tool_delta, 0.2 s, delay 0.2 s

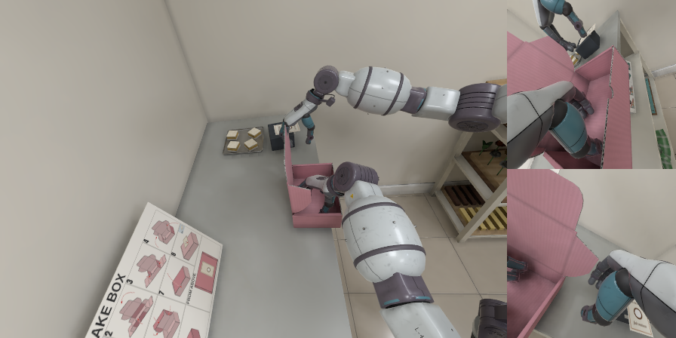R 79 621 761, 4 99 -11, -100 5 7, 50, tips 21 23 153, 30 93 155, 5 93 155. L 96 723 515, -23 96 -12, 51 1 -86, 59, tips 21 -18 153, 30 -98 155, 6 -98 155. Base. Camera 1549, -12 69 71, 99 17 0

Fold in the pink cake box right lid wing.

R515532503504501502499t500500501i500500500m500499500 L502501518501500502501t500500500i500499500m500500500 B500500500
